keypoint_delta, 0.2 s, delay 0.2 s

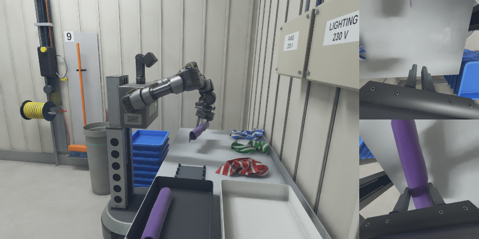R 147 431 1455, -24 96 11, 88 27 -40, 44. L 184 431 1735, 0 100 0, -91 0 41, 13. Base. Camera 558, 0 25 97, 100 -1 0

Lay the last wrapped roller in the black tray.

R500499500505502498495499502 L500500500500500500500500500 B500500471
